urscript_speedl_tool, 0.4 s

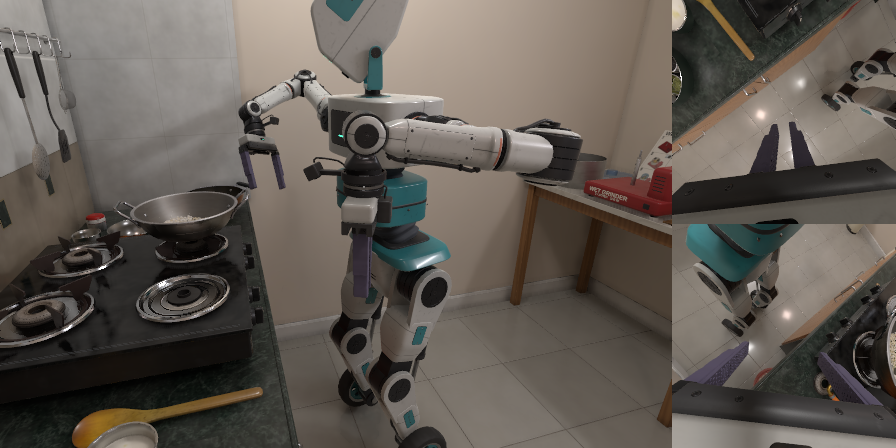R -231 350 1268, 23 88 -42, -55 -24 -80, 128. L 40 345 595, 0 100 0, 21 0 98, 20. Base. Camera 545, -1 36 93, 100 2 0

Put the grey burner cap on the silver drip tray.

speedl(in_tool([-0.119, 0.081, 0.023, -0.25, 0.15, 0.58]), a=5) # right
rq_move(38) # right
speedl(in_tool([0.000, 0.000, 0.000, 0.00, 0.00, 0.00]), a=5) # left
rq_move(215) # left
set_base([0.000, 0.000, 0.000])
